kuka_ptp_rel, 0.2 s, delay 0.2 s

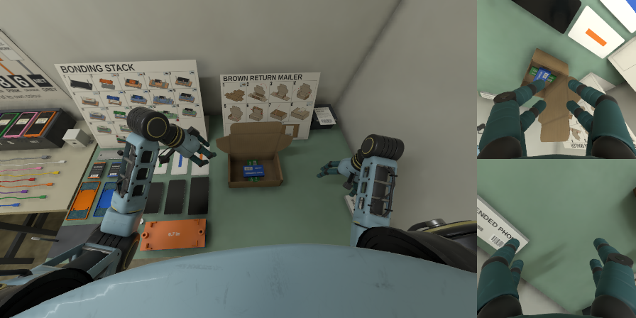R joints -8 10 28 117 14 -113 -69, 331 -409 948, 2 1 -100, 68 73 2, 109, tips 19 -63 132, 19 63 131, -19 62 132, -19 -63 131. L joints 17 12 -21 116 38 -104 -116, 444 63 1056, 17 -44 -88, 90 43 -4, 33, tips 18 24 132, 19 -24 131, -19 -24 131, -19 24 131. Torso joints 853. Base. Head -7 59. Camera 120 -9 1537, 51 -6 -86, -12 -99 0

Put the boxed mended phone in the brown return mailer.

R: PTP_REL {A1 -7.18, A2 2.16, A3 5.52, A4 -1.00, A5 5.95, A6 3.85, A7 -15.49}
L: PTP_REL {A1 -0.07, A2 0.02, A3 -0.01, A4 -0.08, A5 -0.03, A6 0.13, A7 -0.08}
L: GRIP(32.9)
